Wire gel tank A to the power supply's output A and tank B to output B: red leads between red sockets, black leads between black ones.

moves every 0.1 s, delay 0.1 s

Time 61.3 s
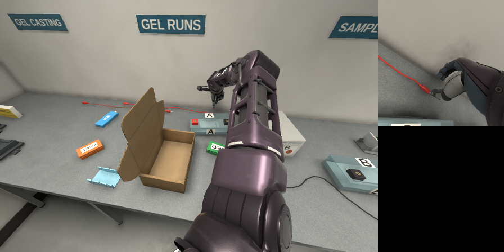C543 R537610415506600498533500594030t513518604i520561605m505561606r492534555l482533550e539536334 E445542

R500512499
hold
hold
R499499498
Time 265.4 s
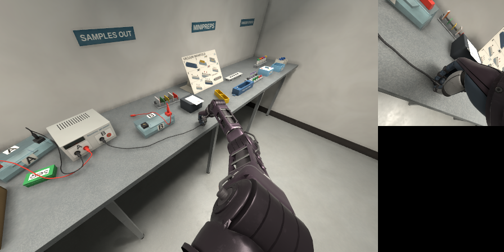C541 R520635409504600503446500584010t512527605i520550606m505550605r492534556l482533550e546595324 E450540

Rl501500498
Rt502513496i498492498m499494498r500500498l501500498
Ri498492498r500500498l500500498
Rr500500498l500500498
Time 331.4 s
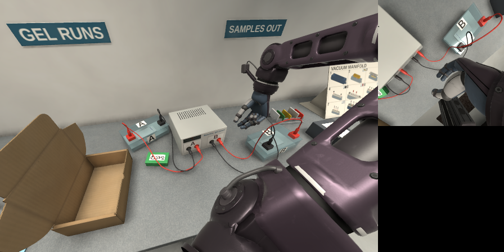C541 R541574336433567468564574519028t512519604i520559605m505559605r492534555l482532550e573505282 E450540

done
